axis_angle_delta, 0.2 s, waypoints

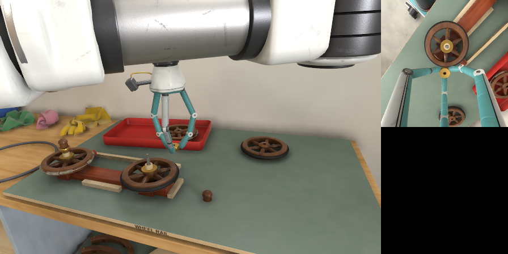R 451 -233 127, 1 0 -100, 98 22 1, 24, tips 0 -18 199, 16 10 199, -16 9 199. Base. Camera -74 -492 415, 86 34 -38, 35 -94 -6

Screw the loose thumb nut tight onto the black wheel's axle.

position: -2.0 3.7 1.8; rotation: 0.00 0.02 1.00 17.4; gripper: 0.9; thumb: 0.0 1.3 -0.4; index: -1.6 -1.1 -0.6; middle: 1.8 -0.9 -0.6
base: 0.0 0.0 0.0
